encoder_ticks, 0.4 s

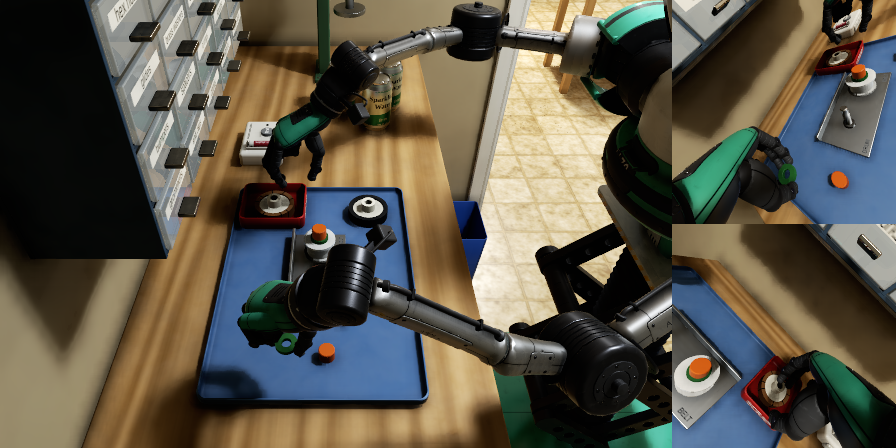R joints 97 26 -81 75 64 -67 39, 664 -62 94, 1 0 -100, 98 22 1, 38, tips 15 21 124, 24 74 125, 6 74 125, -10 40 66, -22 39 59. L joints 65 25 -11 68 47 -91 -28, 659 284 89, 0 0 -100, -83 56 0, 22, tips 15 -26 125, 24 -63 126, 6 -65 125, -10 -43 56, -22 -42 51. Torso joints 230. Base. Camera 588 699 681, 1 -73 -68, -100 0 -1
3153,2348,1121,2905,2773,1281,2496,38,15,21,124,24,74,125,6,74,125,-10,40,66,-22,39,59,2792,2335,1926,2822,2585,1013,1727,22,15,-26,125,24,-63,126,6,-65,125,-10,-43,56,-22,-42,51,230,0,0,2048

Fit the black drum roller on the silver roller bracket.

3149,2481,1114,3220,2736,1203,2671,38,15,21,124,24,74,125,6,74,125,-10,40,66,-21,39,59,2792,2335,1926,2822,2584,1014,1726,8,17,-38,122,22,-54,123,6,-61,124,-10,-43,56,-22,-42,51,230,0,0,2048
